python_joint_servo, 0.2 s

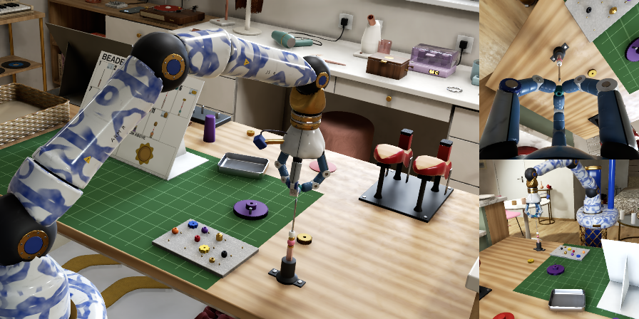R joints 30 42 -9 65 6 73 -39, 528 -330 220, 1 0 -100, 100 1 1, 12, tips 0 -14 131, 12 7 131, -12 7 132. Torso joints 540. Camera -620 -546 815, 87 26 -42, 32 -95 7
arm.servo_j([0.526, 0.726, -0.160, 1.141, 0.112, 1.275, -0.688])
arm.gripper.move(0.012)
arm.move_thumb(0.000, -0.014, 0.131)
arm.move_index(0.012, 0.007, 0.131)
arm.move_middle(-0.012, 0.007, 0.132)
torso.move(0.540)

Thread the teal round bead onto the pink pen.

arm.servo_j([0.525, 0.723, -0.161, 1.145, 0.110, 1.270, -0.689])
arm.gripper.move(0.000)
arm.move_thumb(0.000, -0.011, 0.129)
arm.move_index(0.007, 0.005, 0.128)
arm.move_middle(-0.006, 0.004, 0.128)
